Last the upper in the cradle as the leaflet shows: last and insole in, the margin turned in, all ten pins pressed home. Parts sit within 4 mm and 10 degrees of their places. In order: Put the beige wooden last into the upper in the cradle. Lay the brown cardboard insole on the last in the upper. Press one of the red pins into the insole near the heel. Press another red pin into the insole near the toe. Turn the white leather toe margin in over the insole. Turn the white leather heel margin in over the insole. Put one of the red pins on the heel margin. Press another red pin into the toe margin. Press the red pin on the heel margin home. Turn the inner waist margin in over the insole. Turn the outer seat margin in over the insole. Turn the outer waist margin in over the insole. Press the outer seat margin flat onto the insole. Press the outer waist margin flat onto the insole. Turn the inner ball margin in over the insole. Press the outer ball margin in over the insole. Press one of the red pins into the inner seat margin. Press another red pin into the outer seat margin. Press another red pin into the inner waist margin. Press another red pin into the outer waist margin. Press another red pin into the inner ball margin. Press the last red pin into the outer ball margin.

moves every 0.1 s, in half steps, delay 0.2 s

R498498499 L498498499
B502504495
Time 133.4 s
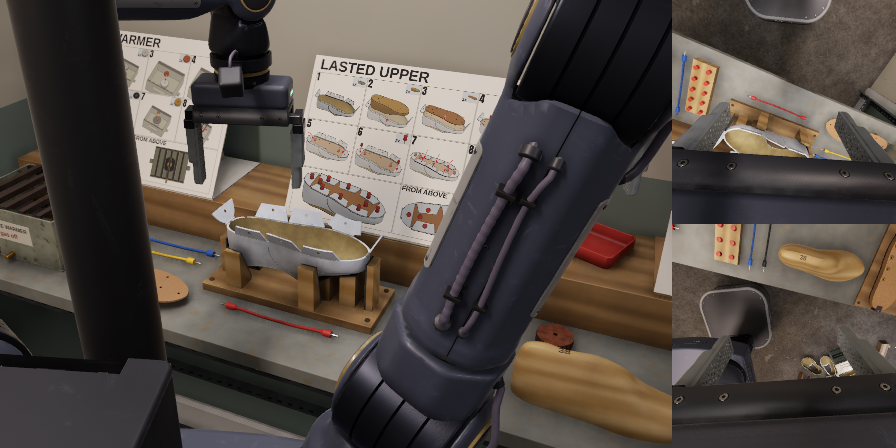C529 R568577414500600500600500491110e540519341 L476587437500600500400500509110e416519387

B508514483
B515526467
B522538453
B528546442
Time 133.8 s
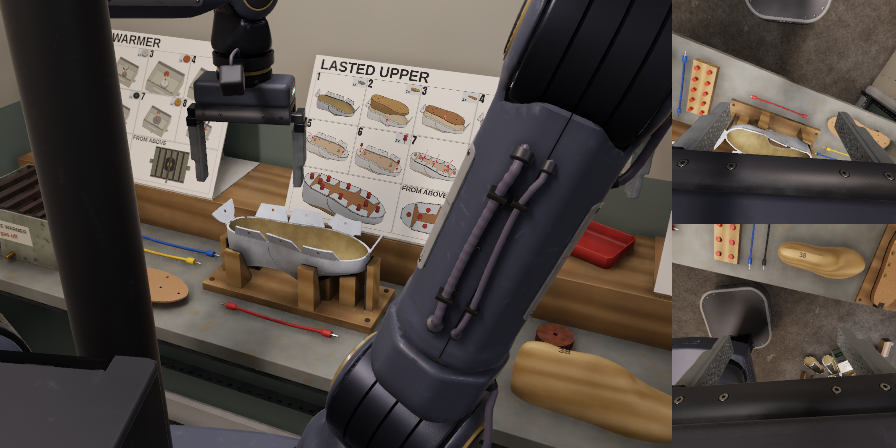C529 R566577412500600500599500486110e535519341 L475587440500600500401500514110e413519393

L497500499 B531551436
R500500500 B530550436
B528546441
B522537452
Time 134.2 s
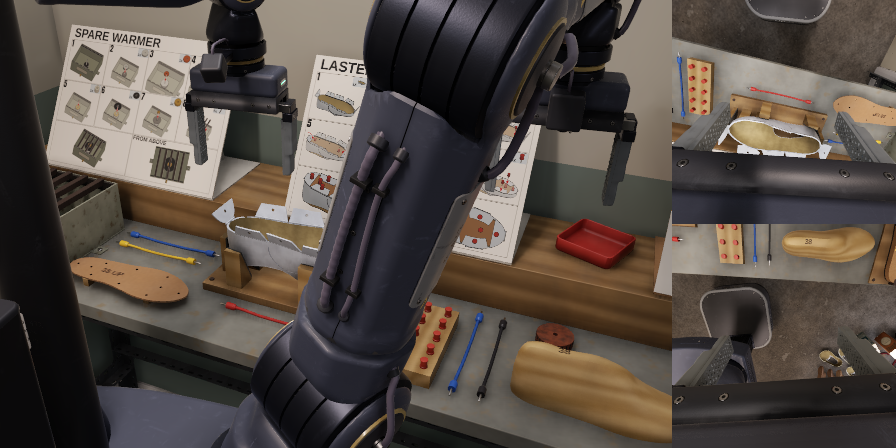C529 R557577409500600500595500469110e514519343 L473587452500600500405500531110e404519417

B516527466
B508515482
hold
hold
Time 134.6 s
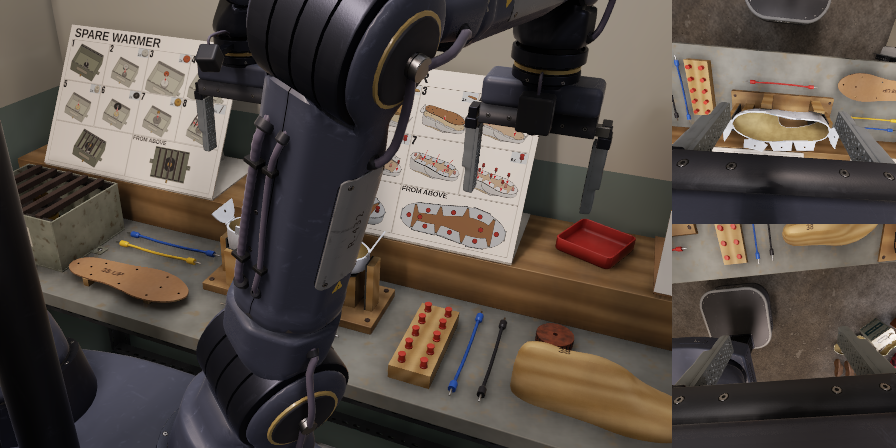C529 R552577408500600500591500459110e503519347 L473588460500600500409500541110e401519431

hold
hold
hold
hold
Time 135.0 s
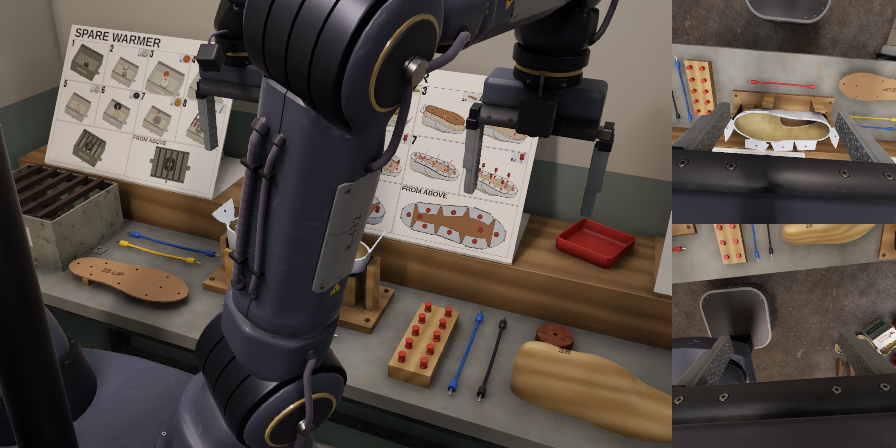C529 R553577407500600500591500459110e503519347 L473587459500600500409500541110e401519431

hold
R506510501500508500476
R513524508500520500500
R521538512500530500500
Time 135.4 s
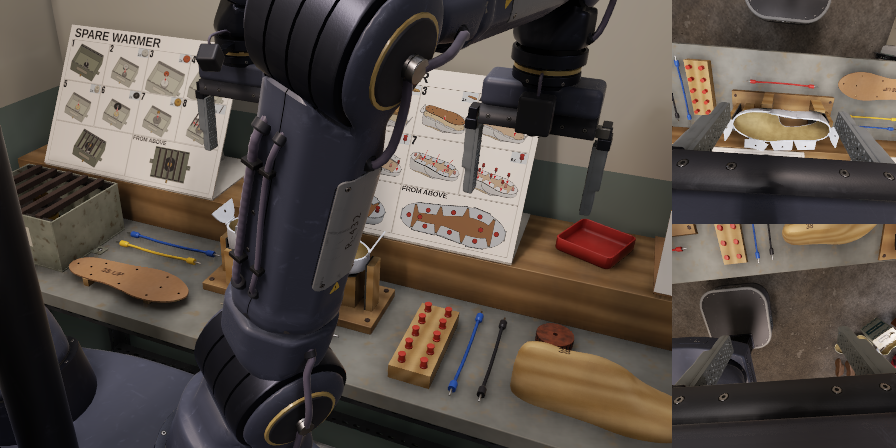C529 R554579408500600500590500455110e503519347 L473587459500600500409500541110e401519431

R528544514500534500500
R531546515500536500500
R528546514502536499500
R528548514502536499500
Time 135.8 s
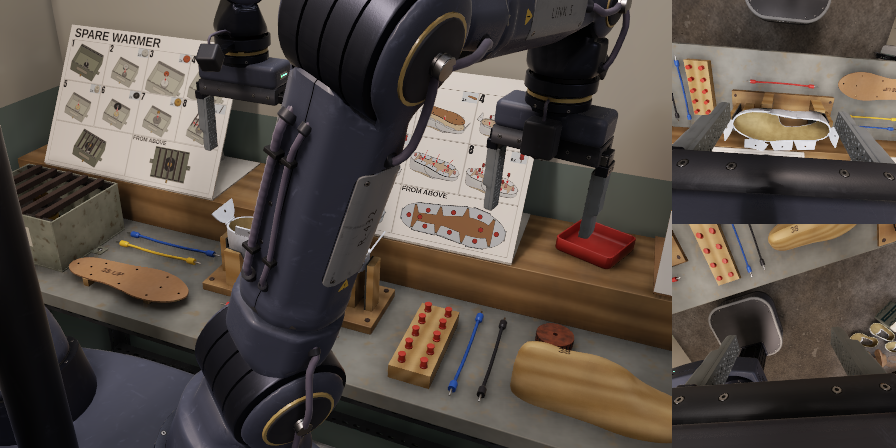C529 R559587410499600500578500437086e509519351 L473587459500600500409500541110e401519431

R528548514500536500500
R529546516499536498500
R531546515500538497500
R531548515502538499500
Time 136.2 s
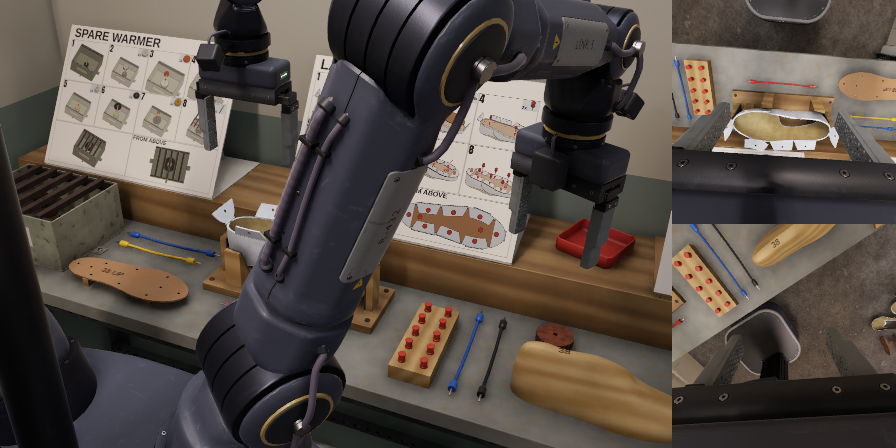C529 R566598414499600499558500419086e517521356 L473587459500600500409500541110e401519431

R531548515502538499500
R529546516500536500500
R529546516500536500500
R527546517502536499500
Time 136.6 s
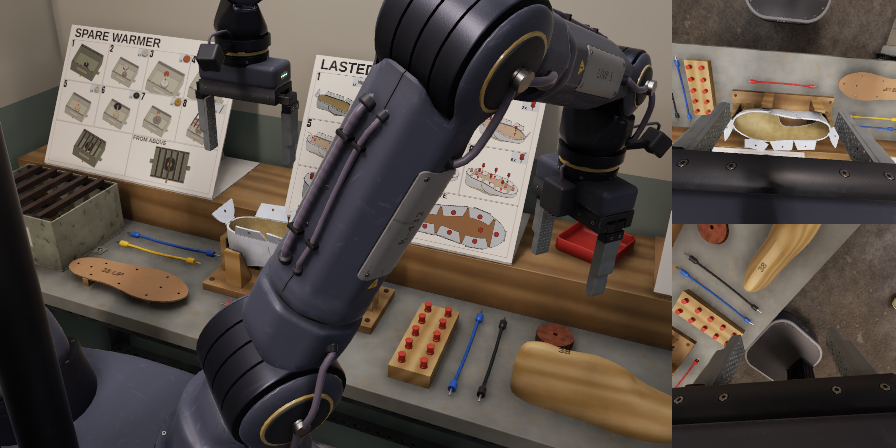C529 R573608417500600500533500406086e525524361 L473587459500600500409500541110e401519431

R529548516500538497500
R529548516499538498500
R529548516500536500500
R529546516502536499500
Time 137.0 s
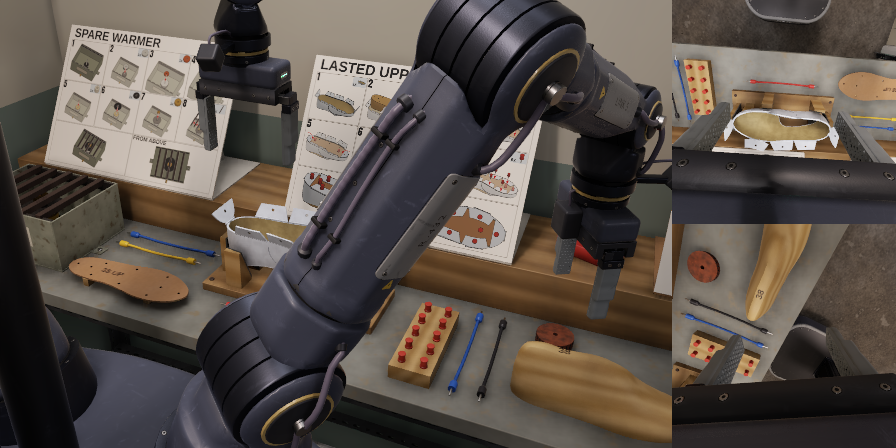C529 R580619421500600499506500400086e532528367 L473587459500600500409500541110e401519431

R529546516502536499500
R528546514502536499500
R528546514500538500500
R524538512499532498500
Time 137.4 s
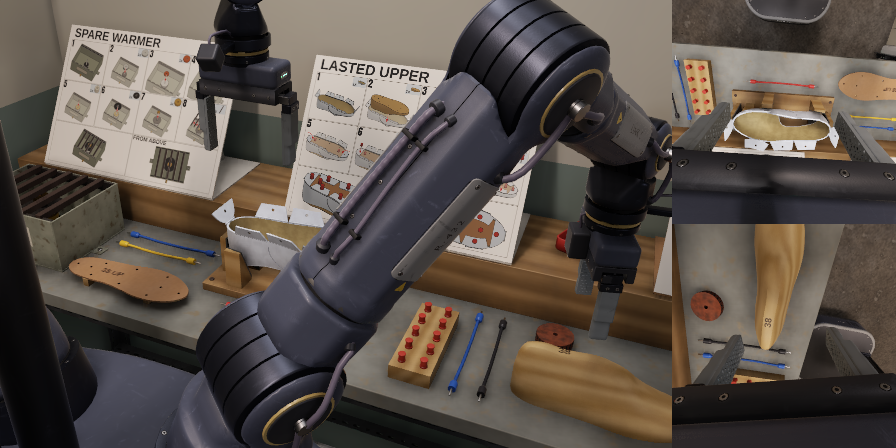C529 R586630424500600500479500402086e539533374 L473587459500600500409500541110e401519431

R517528510499524498500
R509514506502512499500
hold
R499498498
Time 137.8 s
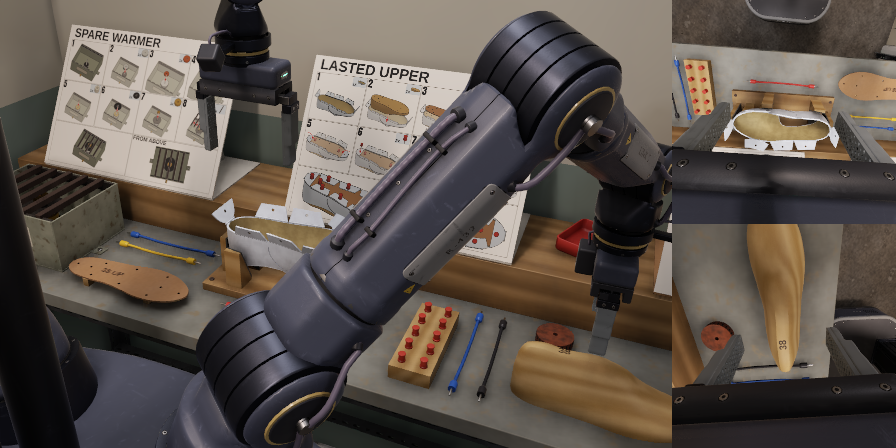C529 R591636427500600500462500407086e543538378 L474587459500600500409500541110e401519431

hold
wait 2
R496496498
R493496498
hold
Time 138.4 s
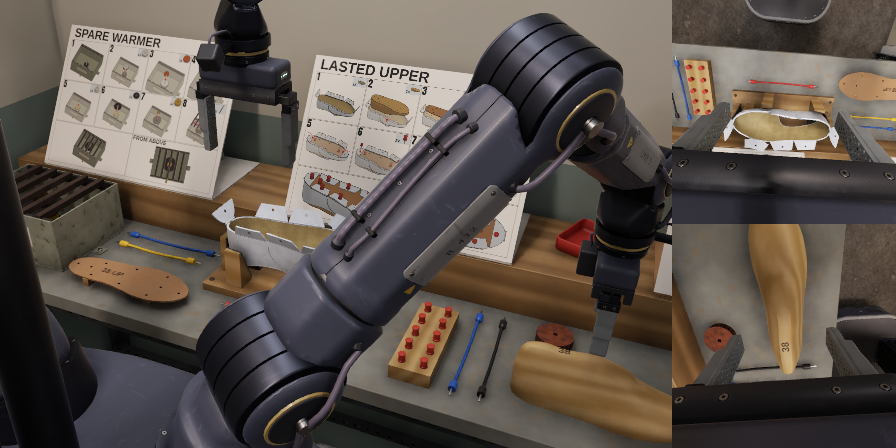C529 R591636427500600500462500407086e543537378 L473587459500600500409500541110e401519431

hold
hold
R499514498
R500536500e519518506
R500562500e528530512
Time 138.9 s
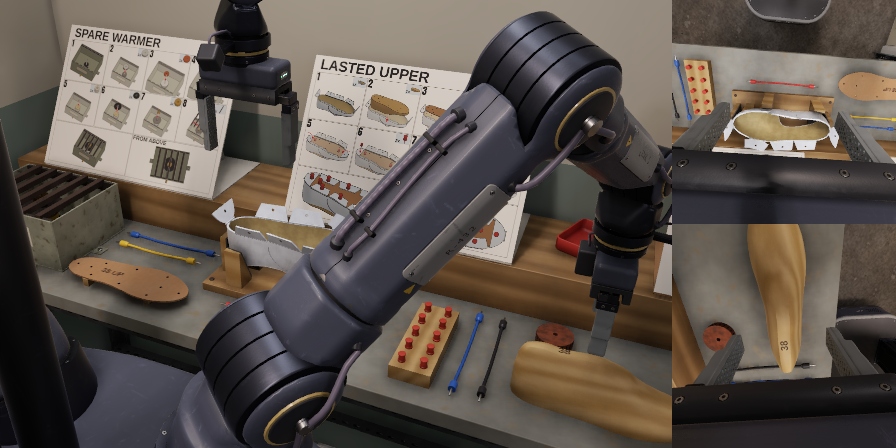C529 R590637427500600500462500407086e543538378 L473587459500600500409500541110e401519431

R499580498
R499586498
R499578498
R497560500
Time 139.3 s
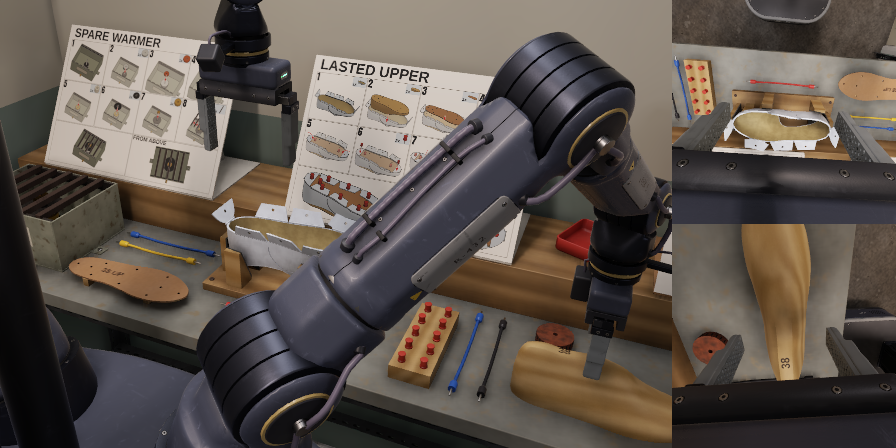C529 R591653426500600500462500407086e550545382 L474587459500600500409500541110e401519431

R496542498
R497518500
R497504500
hold
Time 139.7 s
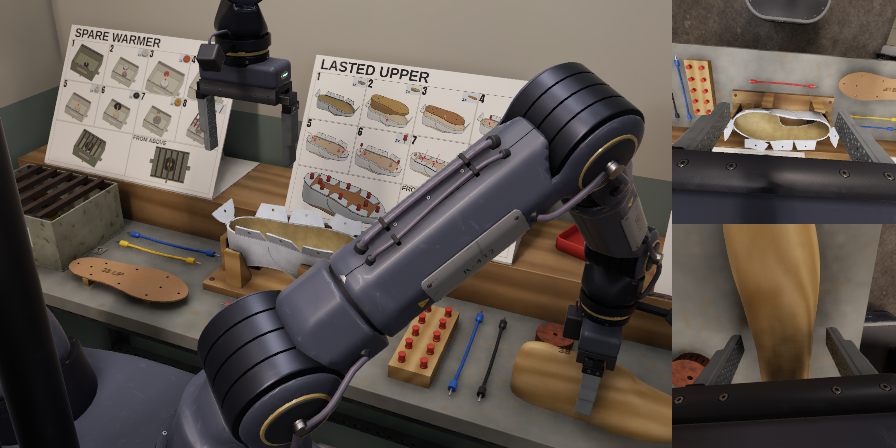C529 R591663426500600500462500407086e553550384 L474587459500600500409500541110e401519431

R497498500500500500460
R499496498500500500460
R500496500500500500460
hold
R497498500500500500460
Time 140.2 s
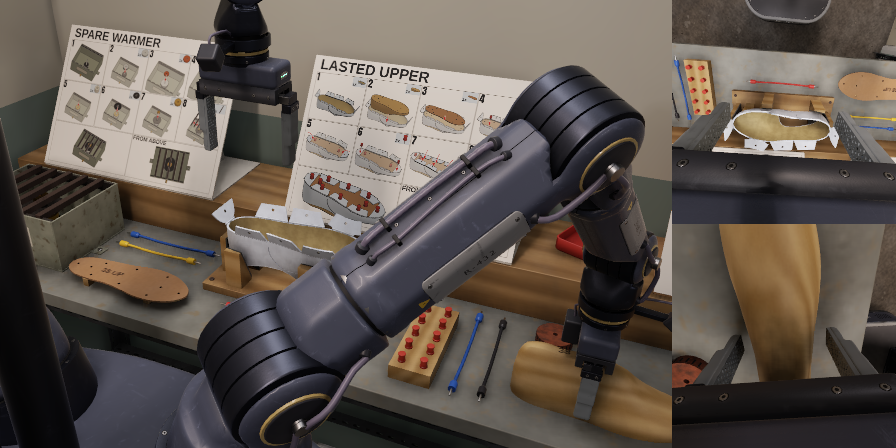C529 R591663427500600500462500407070e553550384 L473587459500600500409500541110e401519431

R497498500500500500460
R497498500500500500490
R497498500500500500490
R497498500500500500490
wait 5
R497482500
R496462498
R498434497
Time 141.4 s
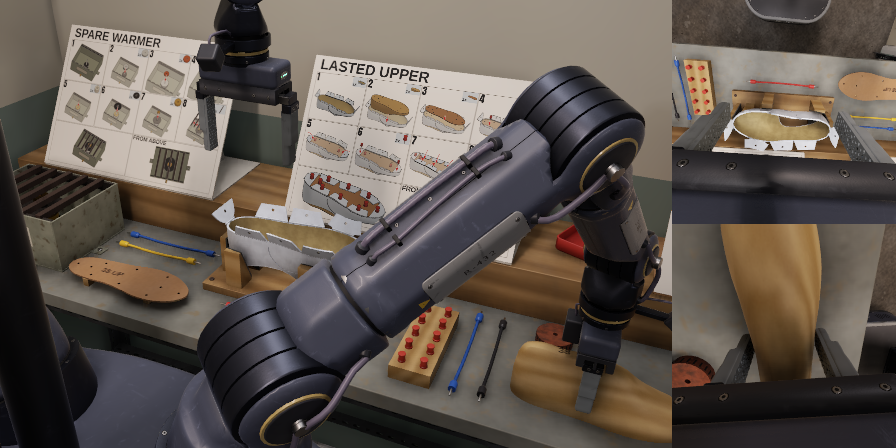C529 R591663426500600500462500407063e553549384 L474587459500600500409500541110e401519431

R495412494
R495396489
R491388487
R480402493503496498500
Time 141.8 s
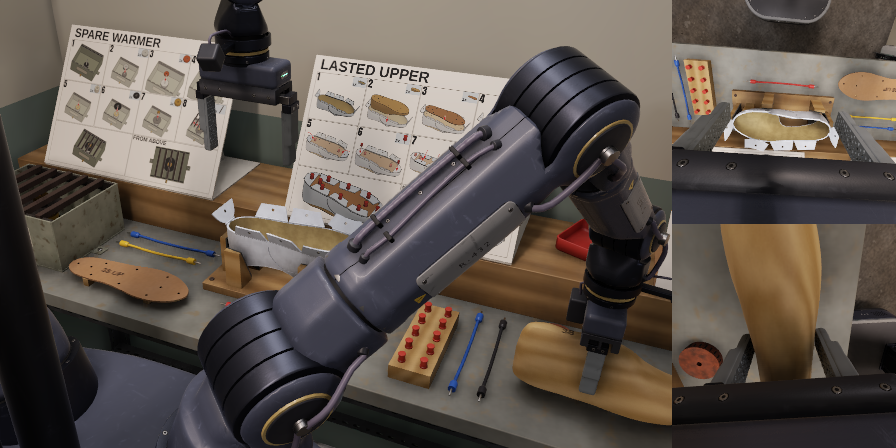C529 R590649426499600500462500407063e546541379 L473587459500600500409500541110e401519431

R470422502508490497500
R459442512516482495500
R455458520524478495500
R450468524528474494500
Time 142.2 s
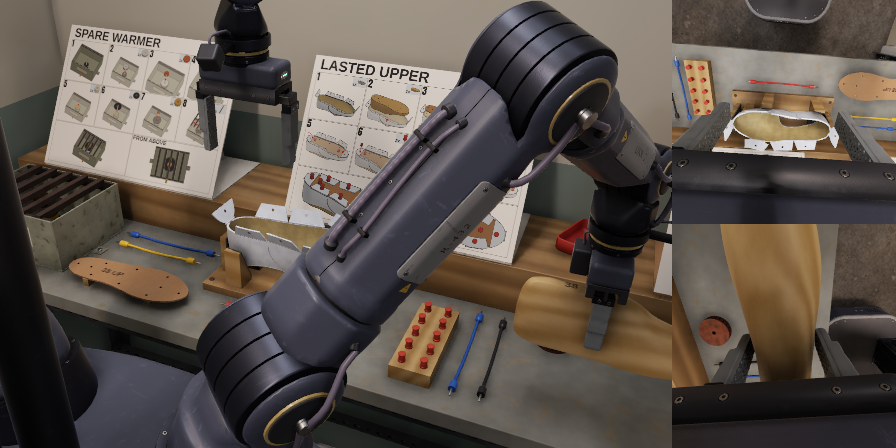C529 R586631425501600504467504406063e537532372 L473587459500600500409500541110e401519431

R446472527528472494500
R441472528528472494500
R441472528528474494500 L497500500499500498470
R440472529528474497500 L498502501496500491500
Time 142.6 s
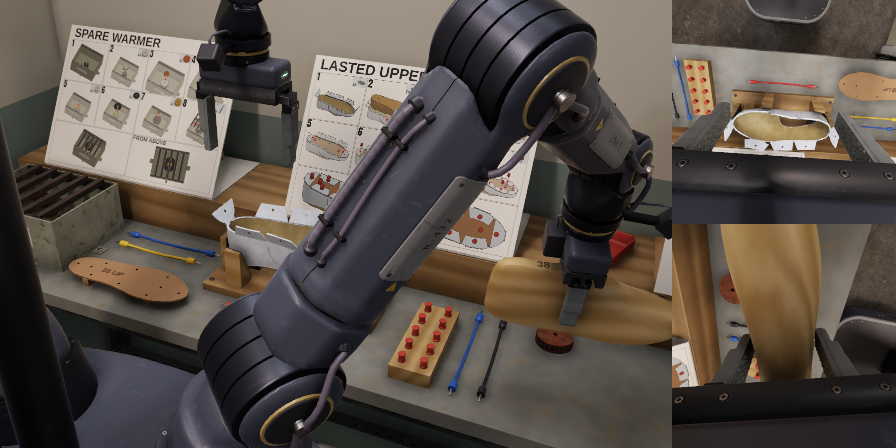C529 R575625431502597524486525404063e530527364 L473587459500600500409500541110e401519431

R438472530528474502500 L500504503493500480500
R440470529530474503500 L502504506490500473500
R437470526530472503500 L503506508486500468500
R437470526528472504500 L503506508485500466500
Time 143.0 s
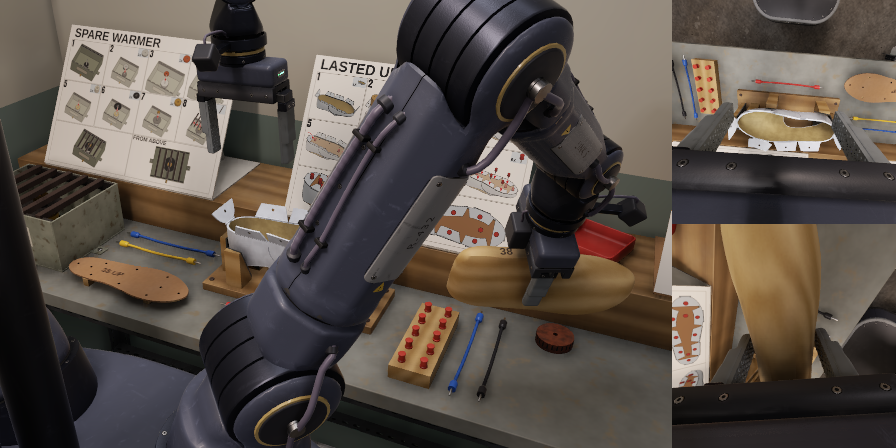C529 R561620438494588546507547412063e525524359 L474588460512599495409513540082e396519431

R436472527528472507500 L503506508484500465500
R436470527529472506500 L503504508484500465500
R437470526529472506500 L503504508486500463500
R436470524527474510500 L503502508487500465500
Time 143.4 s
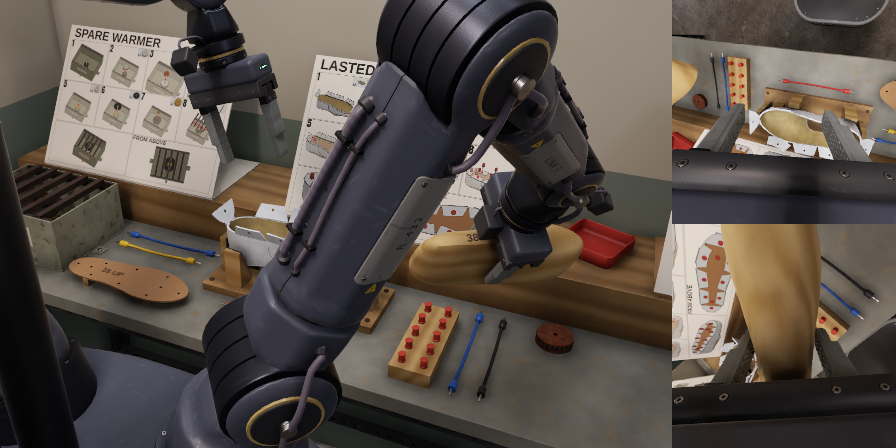C529 R550615444482579559520562424063e522523357 L475590461533593485415536538080e389519432

R435472523525474514500e520510497 L503502508485500466500
R435470523525472514500e526512498 L503502508484500465500
R436470522526472516500e528514504 L501502509484500465500
R434470521525472517500 L501500509485500466500
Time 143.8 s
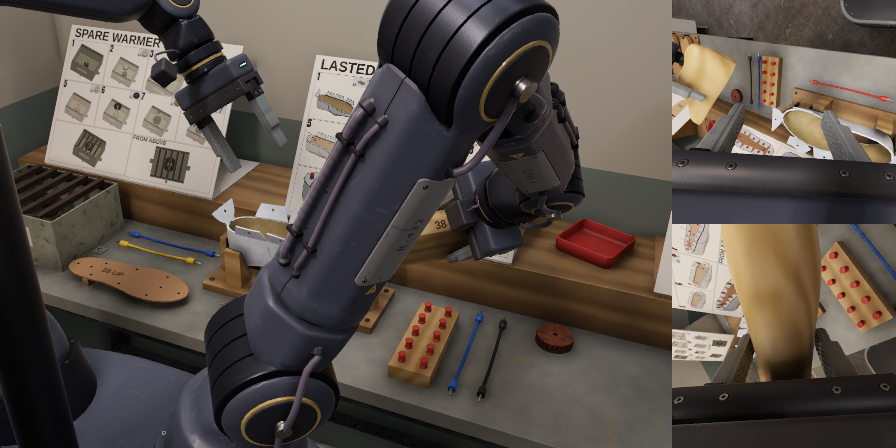C529 R537610449464564568528577442063e525525357 L477590463555580475427560532080e384520433

R434470521525472517500 L501500509484500465500
R435470520525472517500 L501500509486498463500
R435470520523472518500 L500502510487498465500
R437468519521474519500 L500500507485500466500
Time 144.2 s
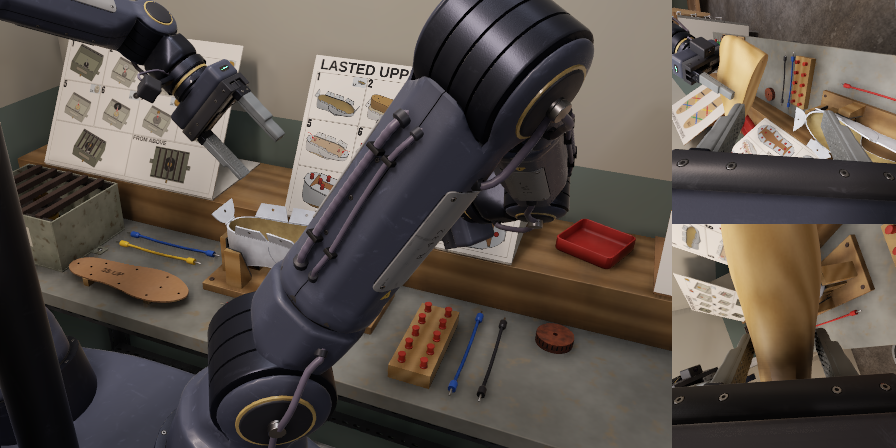C529 R523604455443546568528589463063e532528359 L477591465573560467445580524080e382522437

R437468519518474521500 L500498507484502465500
R436470517516474523500 L500500510484500465500
R436470517518472524500 L498500511486500463500
R439468515518472524500 L497498510487500465500
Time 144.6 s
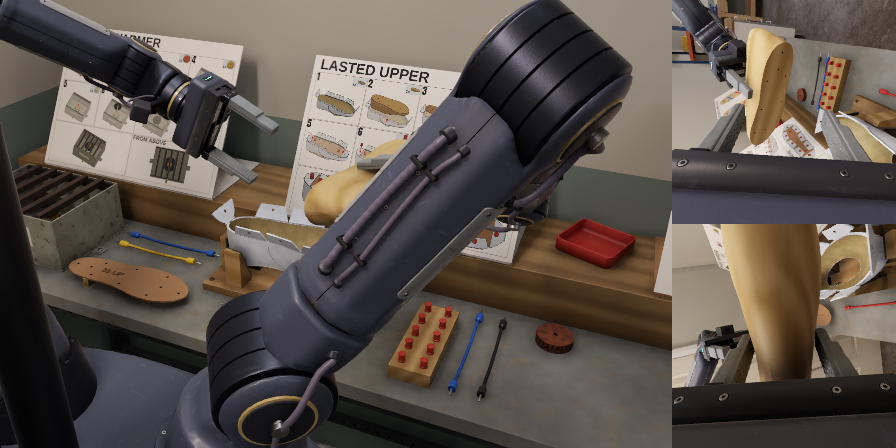C529 R508597460423525559519597483063e542535364 L478591468587532462471595513080e383526446

R441470514515474524500 L497498510485500466500
R447474512514478519500 L497498510486500471500
R460478509512482516500 L498498507491500477500
R478486504507490510500e521528519 L497498502495500486500
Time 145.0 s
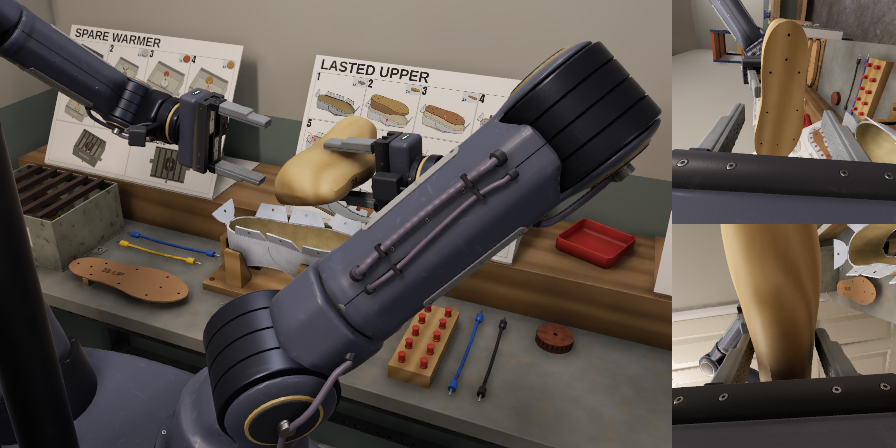C529 R498592463412507546506600495063e551544373 L478591470591509460492600503080e383532456

R492492499
hold
hold
hold
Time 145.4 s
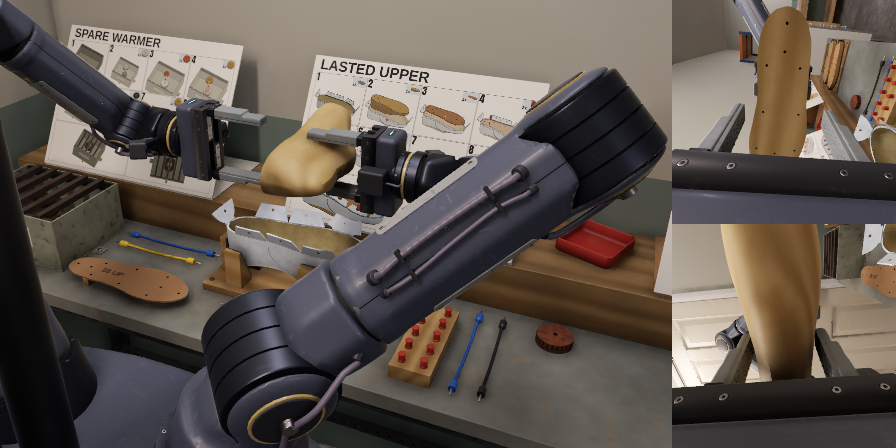C529 R494590464409500541500600500063e553547375 L477591471592500460500600500080e384534459

hold
R499498498 L498498497
hold
R499498498
hold
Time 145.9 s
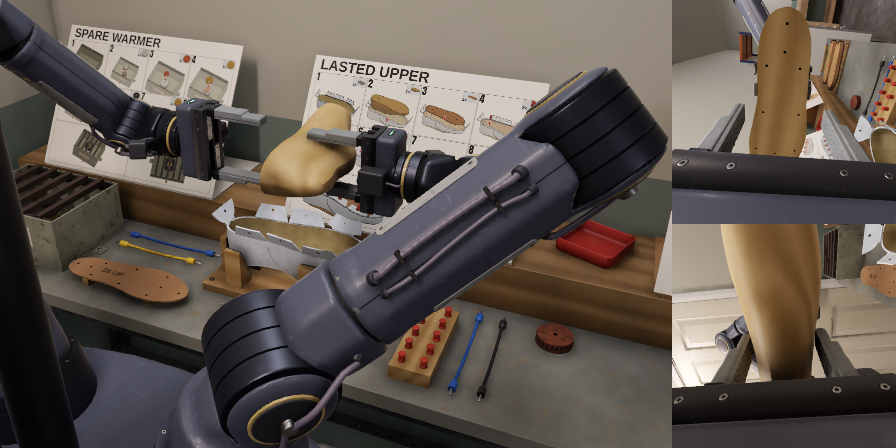C529 R494591464409501541500600500063e553547375 L477591471591500460500600500080e384534459

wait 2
L510498493
L521496487
L534496482
L543496481
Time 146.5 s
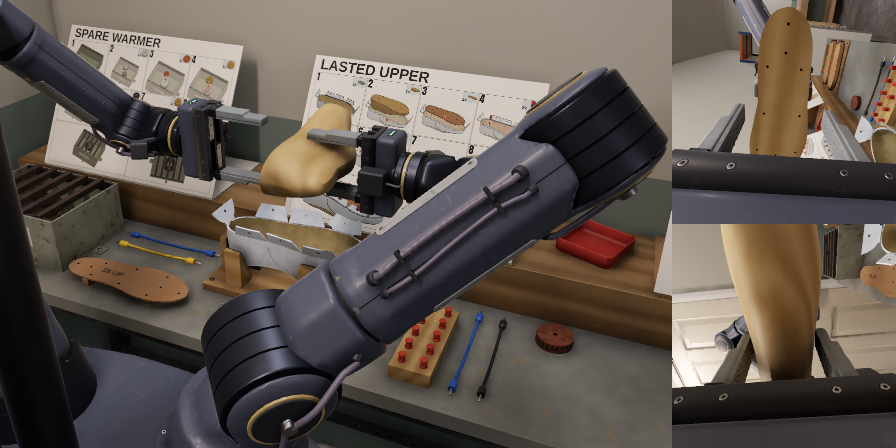C529 R494591464409501541500600500063e553547375 L480591470591500460500600500080e384534459

L537498483
L527498486
L521498487
L517498490
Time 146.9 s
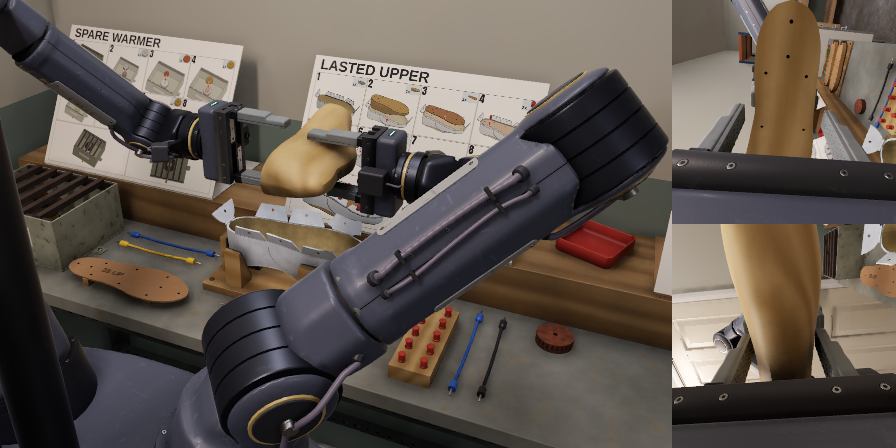C529 R494591464409501541500600500063e553547375 L488590467591500460500600500080e388534460

L508500494
hold
hold
L499498498500500500460
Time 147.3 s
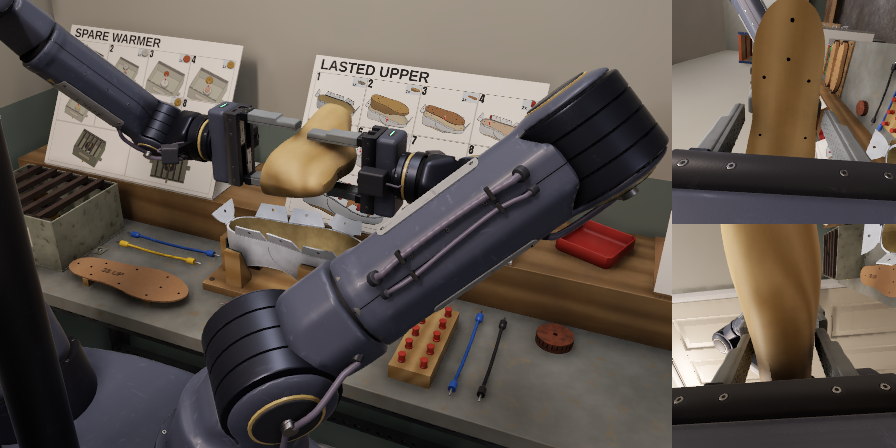C529 R494591464409501541500600500063e553547375 L490590466591500460500600500080e389535461

L499498498500500500460
L499498498502500499460
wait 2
L497498500500500500460
L497498500500500500490
L499498498499500498490
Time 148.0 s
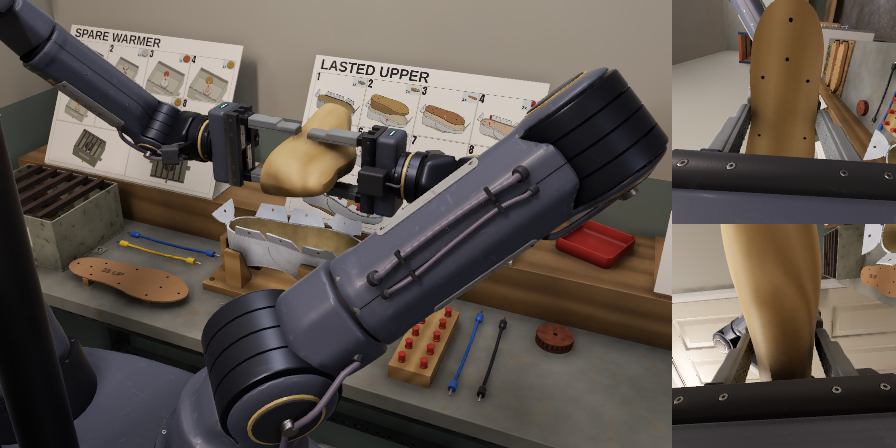C529 R494591464409500541500600500063e553547375 L490590466591500460500600500068e389535461

L499498498499500498490
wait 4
R499498498501500502523
hold
hold
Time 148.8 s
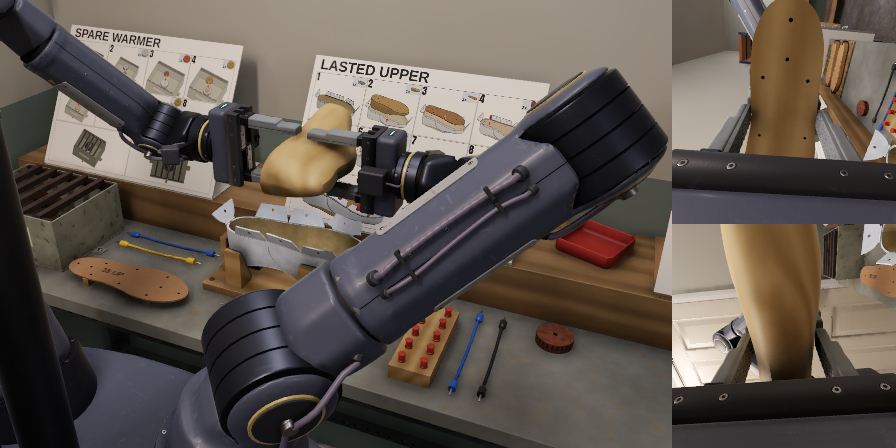C529 R494591464409501541500600499063e553547375 L490591466591500459500600500068e389535461

hold
hold
hold
R505500494
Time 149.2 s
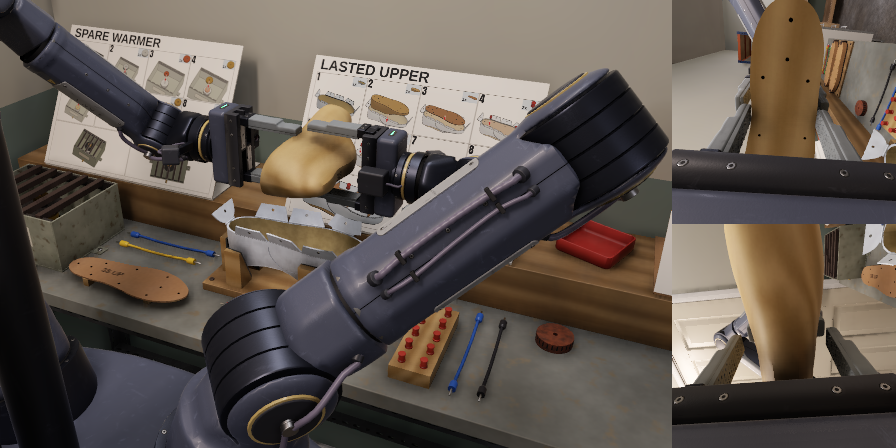C529 R494590464409500541500600500086e553547375 L490591466591500460500600500068e389535461

R521500487
R545498477 L497498500502502503500
R572498467 L497502502507506510500
R581502466499500496500 L496504505510512517500
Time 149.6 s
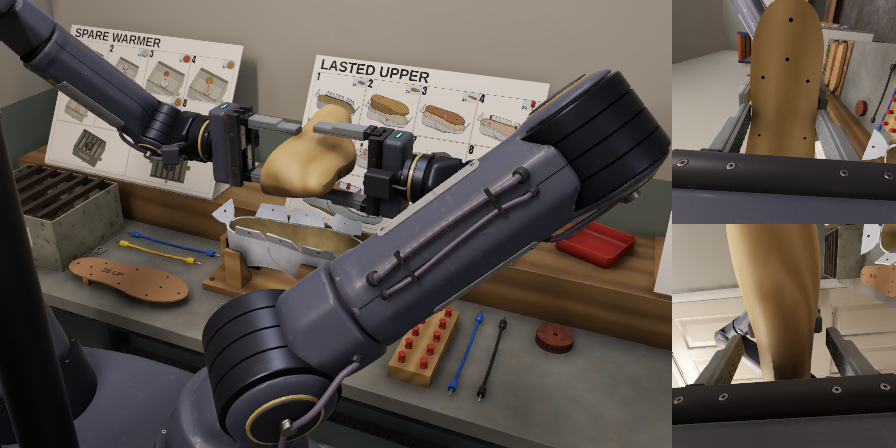C529 R501590461409500541500600500086e553547372 L490591466591503458497600501068e389534460

R570510474497498492500 L496508508514516522500
R553516484493498483460 L494508512514516527500
R534520492488500474460 L494510512514516527500
R525522497487500465460 L492510513516516528500
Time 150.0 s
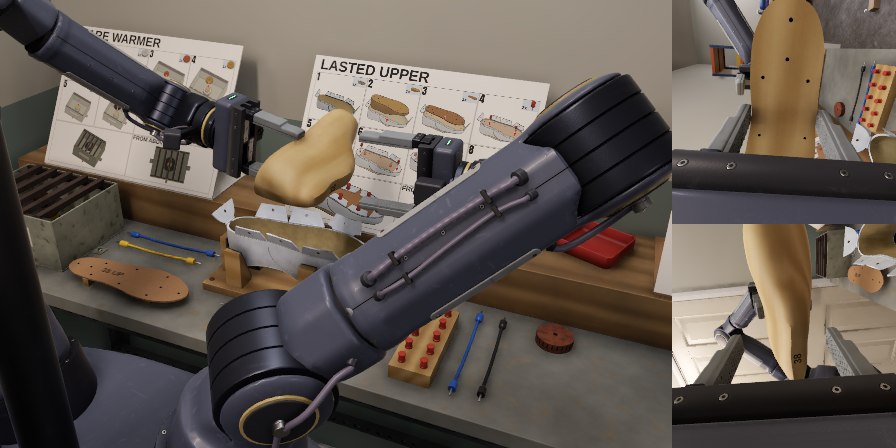C529 R514593456409506540506600497086e553546368 L489593468584521451482598511068e392532458

R523526501486500463500 L492510513516516525500
R524528502486500463460 L492508513516516525500
R524528502484500465464 L492508513516516525500
R524526502484500465500 L492508513516518523500
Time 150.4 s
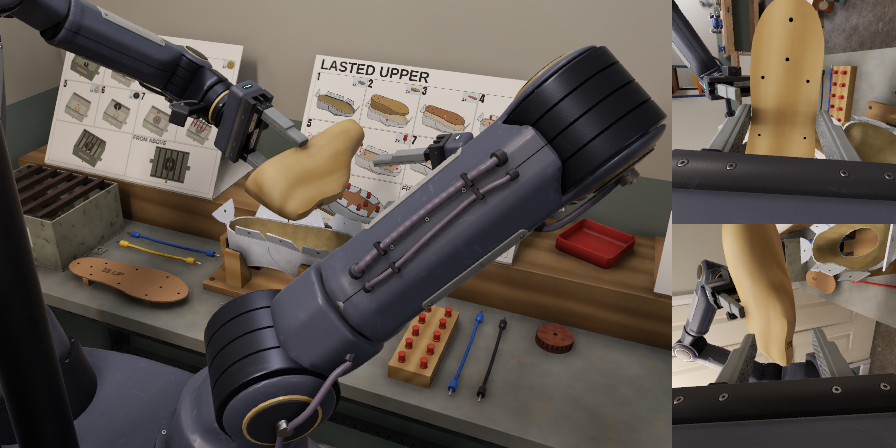C529 R520598456414534538531594487046e548540369 L488596471570545445463589526068e397531456

R526526501485500462500 L492508513518522521500
R526526501486500463500 L492506513519522519500
R526526501484500465500 L489506513520522517500
R527526500484500465500 L489506515520524517500
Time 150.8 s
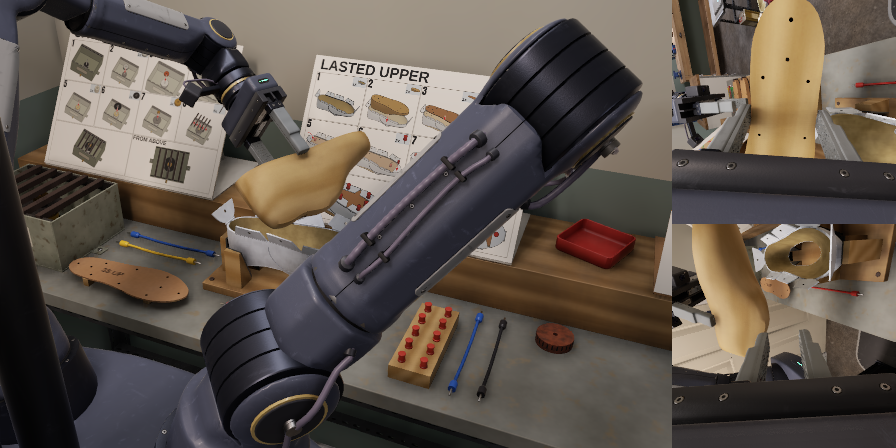C529 R525604457426559533554581477022e543536371 L487599474552564444454577544068e404532456

R527524500486500463500 L491506514520524517500
R529524499486498463500 L492506516520524517500
R527522500486500463500 L492506516520524517500
R528524502486500463500 L491506519521526515500
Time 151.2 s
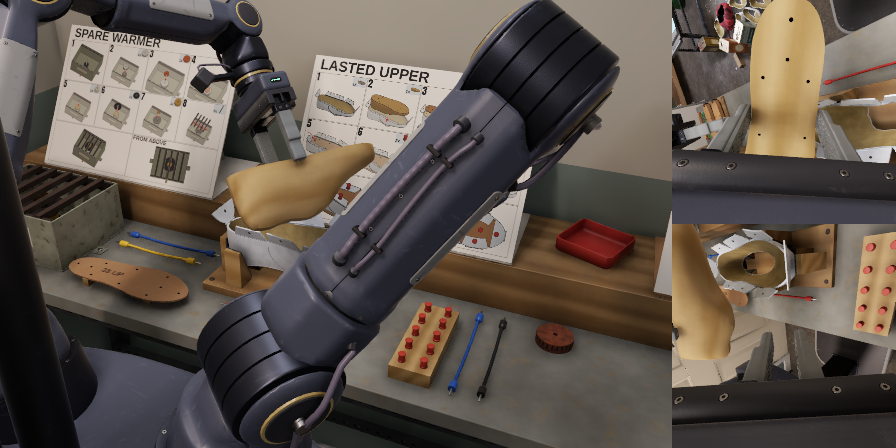C529 R533611457446581523574559468022e540534374 L485601478530580448453560565068e411533457

R529524499484500465500 L490504517520528510500
R529522499484500465500 L490504517519528509500
R529520499486500463500 L493504518520528507500e532508494
R530520500485500462500 L491504519520530507500
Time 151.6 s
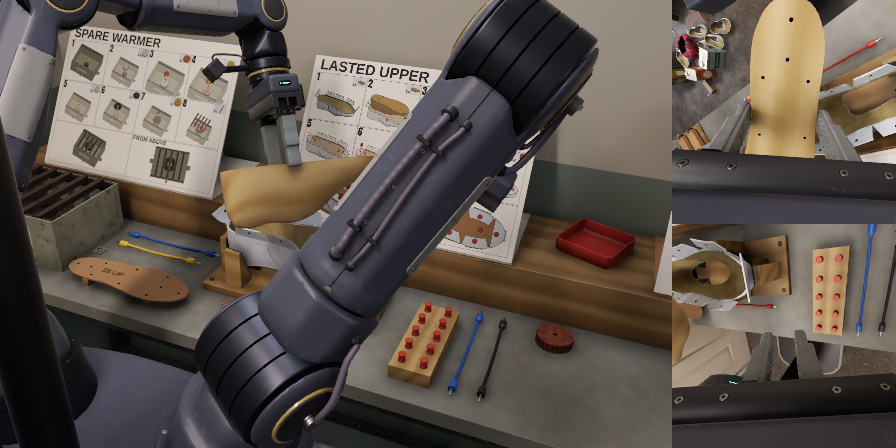C529 R538615457466593515585537463022e537532378 L484603482514588456462546580067e418535456

R530520498485500462500 L493502518520530507500
R527516500485500466500 L493502520520530507500
R522514499488500474500 L493504520520530507500
R514510499493500480500 L494504519519532506500
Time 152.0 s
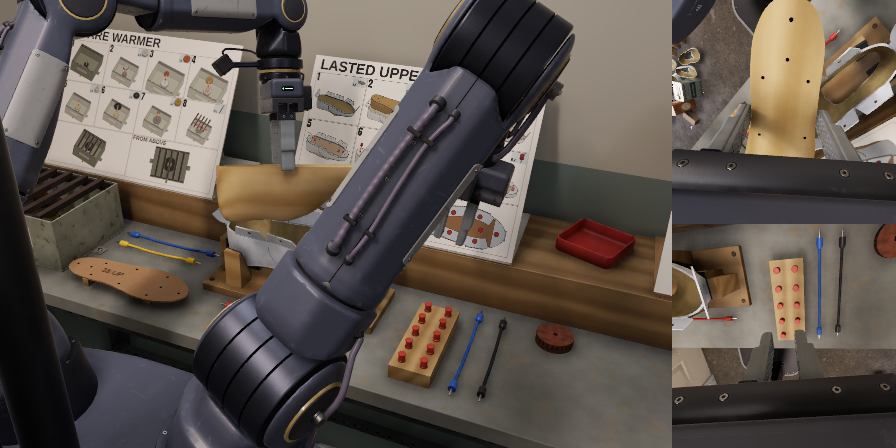C529 R545620457491600504591509460022e534532384 L482604486500595468479531593068e423536454

R506502498 L494502519518532501500
R500498497 L496500518516532498500
L495500516513532498500
L497500517513534498500
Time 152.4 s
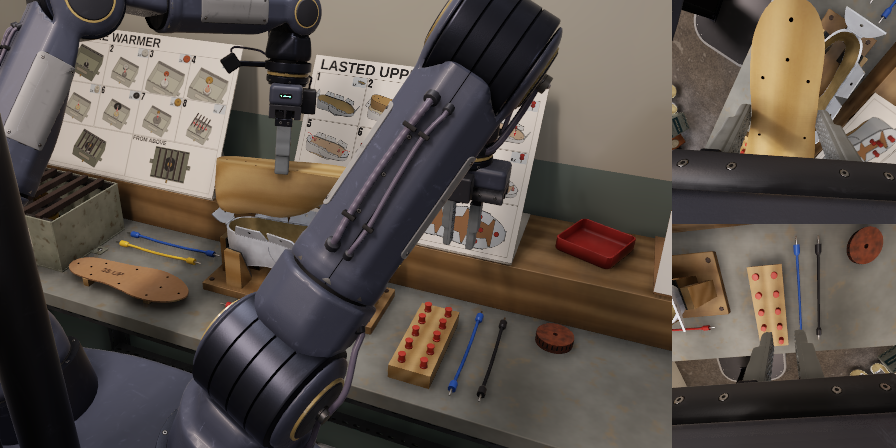C529 R547621457500600501592500460022e533532386 L482606491492598484504516599068e425535453

L497500517515534497500
L498502514516534498500
L497502512516534498500
L498516511513528498500
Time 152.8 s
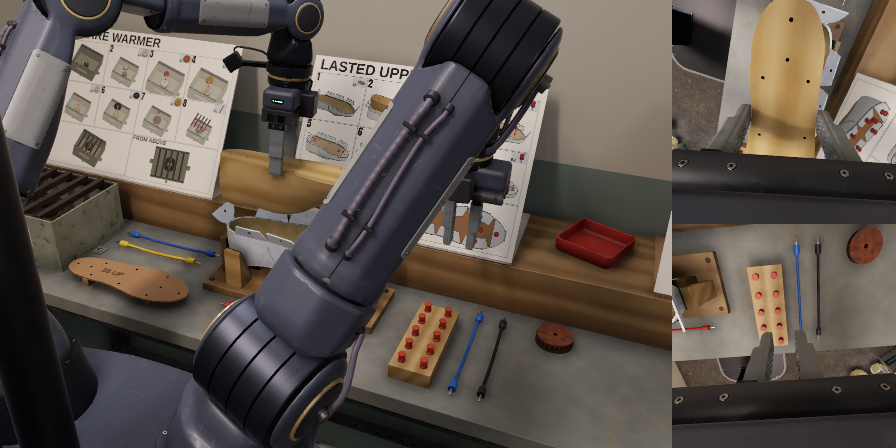C529 R547621457500600501592500460022e533532386 L482607494490599496526506596068e424534452

L497538512508518497500
L497550510
L498544504
L497526500
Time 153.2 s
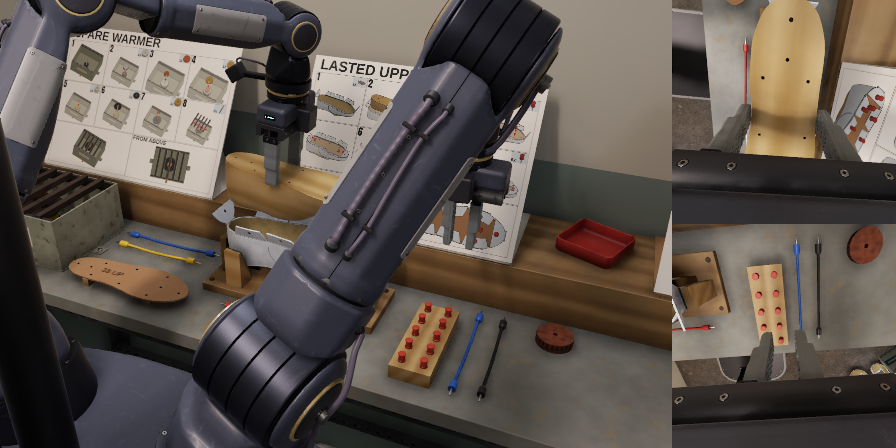C529 R547621457500600501592500460022e533532386 L482615497492600504540500592068e424535452

L496508498
L496496498500500500500
hold
hold
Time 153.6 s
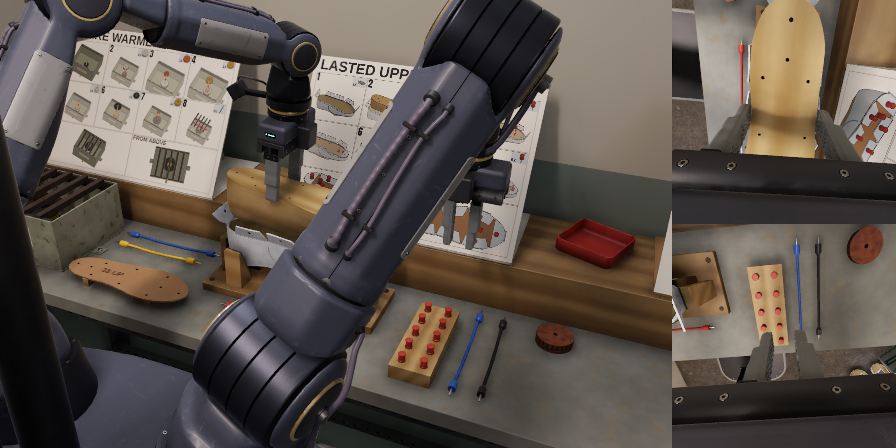C529 R547621457500600501592500460022e533532386 L481619497491600503540500592067e425535453

L499496498
hold
L499492498
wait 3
L497506500499500498500
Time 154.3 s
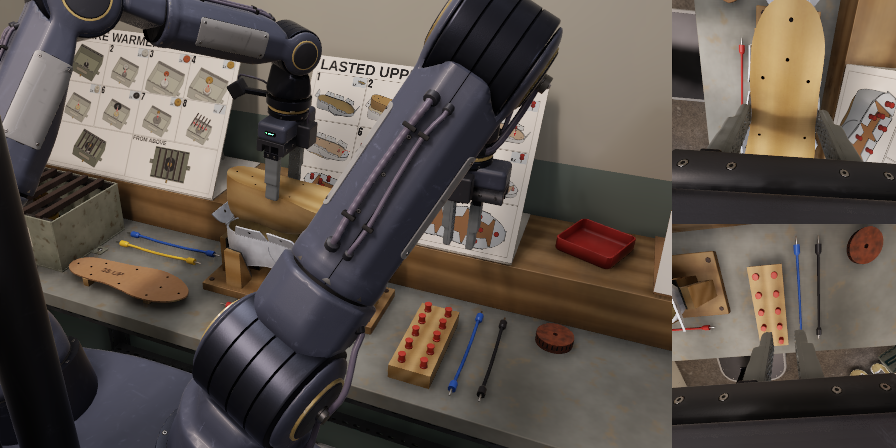C529 R547621457500600501592500460022e533532386 L482619497491600503540500592067e425535453

L497520500499500496500
L496532498498500494500
L496536498
L497540500498500497500
L499540498
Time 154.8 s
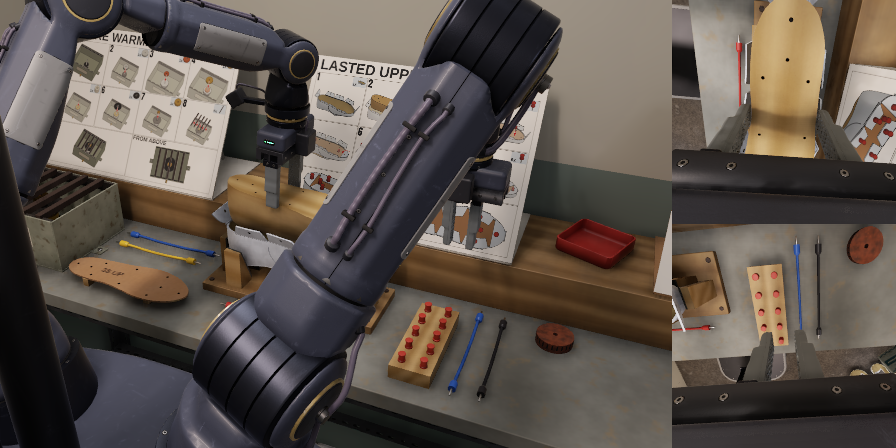C529 R547621457500600501592500460022e533532386 L481624497494600502540500592068e424537455

L498532497
L496524498
L497518500
L497514500500500500510
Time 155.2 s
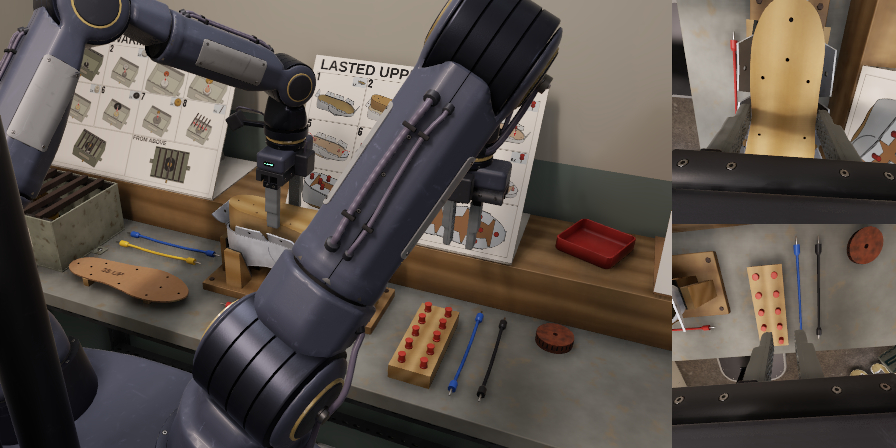C529 R547621458500600501592500460022e533532386 L481633497495600502540500592068e426539457

L497506500500500500504
hold
hold
hold
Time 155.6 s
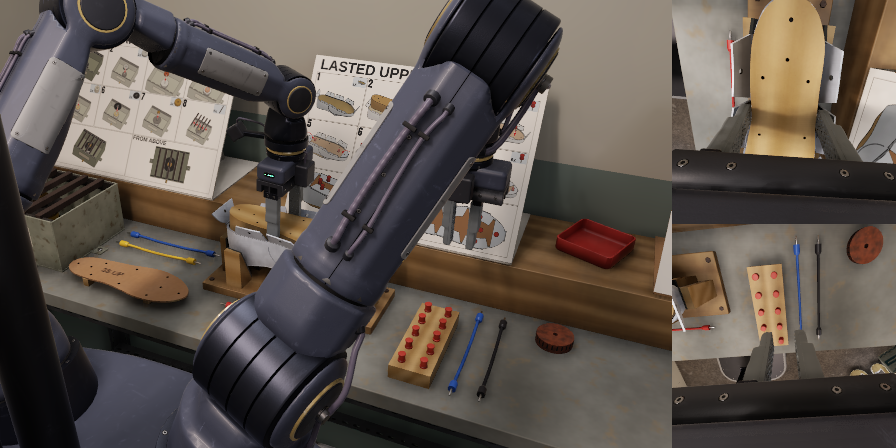C529 R547621457500600501592500460022e533532386 L481636497495600502540501592068e427540458

hold
hold
L499500498
hold
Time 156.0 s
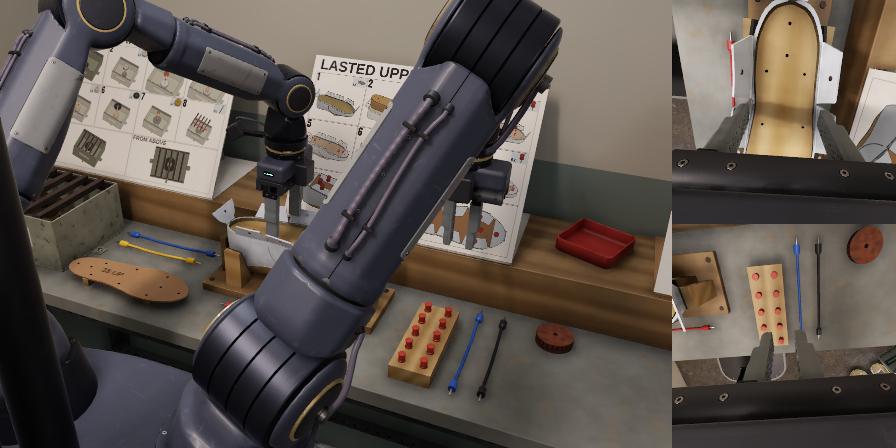C529 R547621457500600501592500460022e533532386 L481636497495600502540501592071e426540458

hold
L510490493
L524480485499500498490
L552482472499500496460
L575492460499500496460
L587502454498500494460
